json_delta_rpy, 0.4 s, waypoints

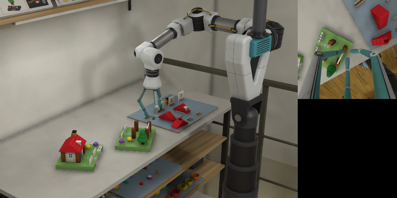R 416 147 103, 1 0 -100, -86 -52 -1, 25, tips 0 -19 200, 17 10 199, -16 10 199. Base. Camera -923 1676 1001, 62 -69 -37, -75 -66 0

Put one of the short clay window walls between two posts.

{"arm": {"position": {"x": 55.3, "y": -148.9, "z": 12.5}, "rotation": {"roll": -0.2, "pitch": 0.7, "yaw": -8.6}, "thumb": {"thumb_x": 0.0, "thumb_y": -0.5, "thumb_z": 0.1}, "index": {"index_x": -0.1, "index_y": -0.2, "index_z": -0.3}, "middle": {"middle_x": 0.0, "middle_y": 0.5, "middle_z": -0.2}}, "base": {"forward": 0.0, "left": -0.2, "turn_left": 0.0}}
